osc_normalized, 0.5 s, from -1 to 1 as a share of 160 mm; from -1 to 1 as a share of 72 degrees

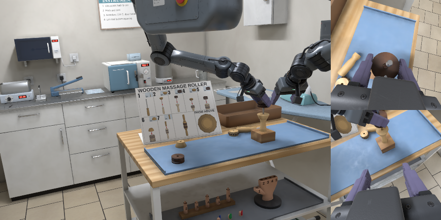R 384 -132 253, 47 53 -71, 74 -67 0, 68. L 529 29 194, 63 -21 -74, -32 -95 0, 53. Base. Camera -745 -661 536, 66 71 -25, 72 -69 -6

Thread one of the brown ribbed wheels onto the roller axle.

[0.000, 0.000, 0.000, 0.000, 0.000, 0.000, -0.45, 0.002, 0.003, -0.194, 0.001, 0.000, 0.007, -0.44, 0.000, 0.000, 0.000]
